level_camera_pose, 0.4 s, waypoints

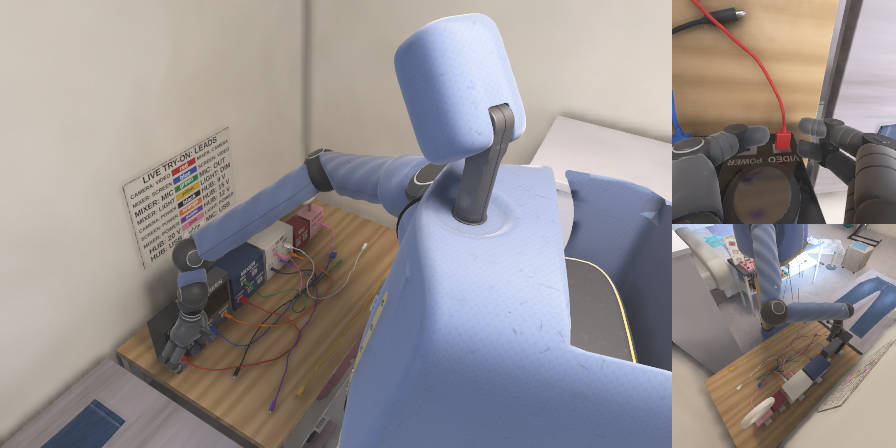R -375 1183 871, -19 98 -6, -51 -15 -84, 33, tips 0 -29 159, 15 26 159, -15 27 160. Base. Camera 1234, 3 61 79, 100 -4 0
R406796468481598494449485416033t500500500i500500500m500500500 B500500500

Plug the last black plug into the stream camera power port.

R414792465485598491468487406034t500500499i500502501
